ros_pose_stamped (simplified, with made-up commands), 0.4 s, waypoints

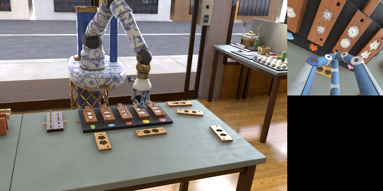R 490 174 87, -1 -1 -100, 0 100 -1, 2, tips 0 -8 146, 8 5 146, -8 4 146. Base. Camera 1715 -233 664, -88 30 -37, 30 95 5
pose: {position: {x: 0.4901, y: 0.1742, z: 0.0874}, orientation: {x: 0.001, y: -1.000, z: 0.005, w: 0.005}}
gripper: {position: 0.0019}
thumb: {thumb_x: 0.0000, thumb_y: -0.0081, thumb_z: 0.1459}
index: {index_x: 0.0084, index_y: 0.0047, index_z: 0.1461}
middle: {middle_x: -0.0081, middle_y: 0.0044, middle_z: 0.1461}
base: {forward: 0.0000, left: 0.0000, turn_left: 0.000}

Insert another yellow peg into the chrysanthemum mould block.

pose: {position: {x: 0.4915, y: 0.1810, z: 0.0745}, orientation: {x: 0.001, y: -1.000, z: 0.002, w: 0.003}}
gripper: {position: 0.0029}
thumb: {thumb_x: 0.0000, thumb_y: 0.0055, thumb_z: 0.1381}
index: {index_x: -0.0099, index_y: -0.0055, index_z: 0.1331}
middle: {middle_x: 0.0099, middle_y: -0.0058, middle_z: 0.1332}
